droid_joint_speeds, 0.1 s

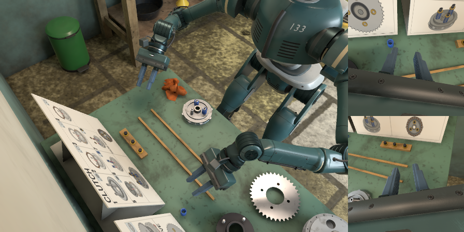R joints 25 47 -18 122 -132 68 15, 524 -222 118, 73 34 -59, 42 -91 0, 28. L joints 59 39 -55 93 -133 63 27, 632 168 84, 66 -24 -71, -33 -94 1, 34. Torso joints 312. Base. Camera 886 377 889, -38 -45 -81, -77 64 0

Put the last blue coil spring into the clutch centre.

[-0.01, 0.00, 0.01, 0.00, 0.00, 0.00, 0.00, 0.74, 0.06, -0.20, -0.04, -0.51, -0.04, -0.10, -0.11, 0.69, 0.000, 0.000, 0.000, 0.00]
